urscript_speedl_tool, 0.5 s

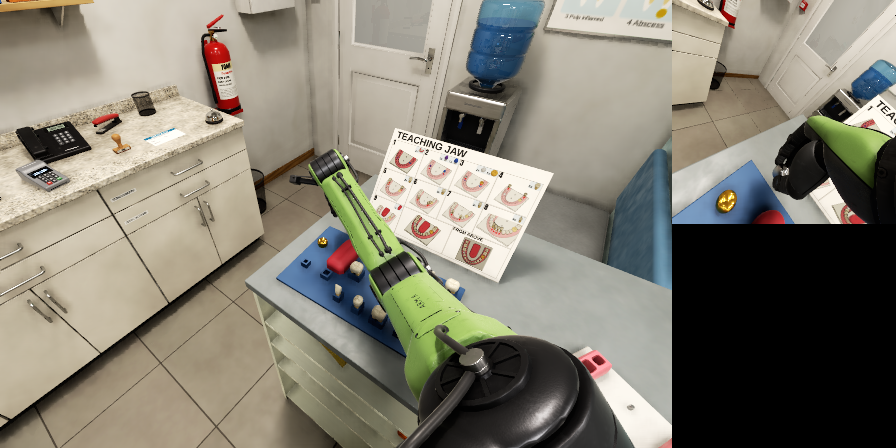R 1 545 668, 5 100 0, 21 -1 98, 13, tips 15 32 124, 23 59 125, 6 60 125, -10 42 57. Base. Head -42 42. Camera 663, 0 67 74, 100 0 0

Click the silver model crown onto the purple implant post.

speedl(in_tool([-0.002, 0.000, -0.016, 0.00, 0.00, 0.00]), a=5)
rq_move(254)
set_thumb([0.000, 0.000, 0.000])
set_index([0.000, 0.000, 0.000])
set_middle([0.000, 0.000, 0.000])
set_ring([0.000, 0.002, -0.003])
set_base([0.000, 0.000, 0.000])
set_head([0.00, 0.00])
